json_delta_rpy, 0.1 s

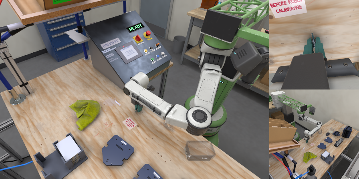R 669 -190 934, 0 0 -100, -3 -100 0, 11. Camera 1117 239 1701, -50 -52 -70, -73 69 1

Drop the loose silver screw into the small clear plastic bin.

{"arm": {"position": {"x": -0.3, "y": 3.8, "z": 8.2}, "rotation": {"roll": 0.0, "pitch": 0.0, "yaw": -2.8}, "grip": 0.09}}
